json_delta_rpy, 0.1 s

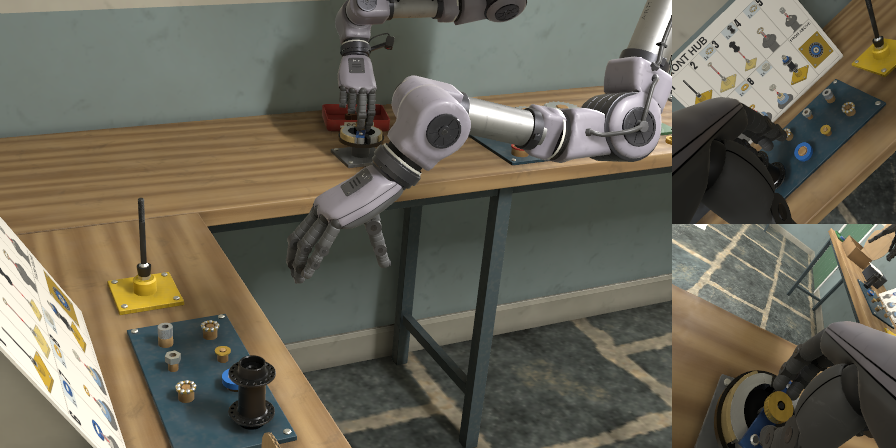R 354 -384 864, 0 -1 -100, 10 100 -1, 34, tips 15 23 124, 23 71 125, 5 71 125, -11 40 66, -27 37 59. L 593 424 960, 0 0 -100, -100 0 0, 96, tips 15 12 123, 26 -105 124, 5 -106 125, -16 -106 122, -40 -102 103. Base. Camera 859 1470 1524, -22 -88 -43, -97 22 5

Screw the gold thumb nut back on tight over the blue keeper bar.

{"right": {"position": {"x": 0.5, "y": 0.2, "z": 0.4}, "rotation": {"roll": 0.2, "pitch": -0.1, "yaw": 9.3}, "grip": 0.36}}
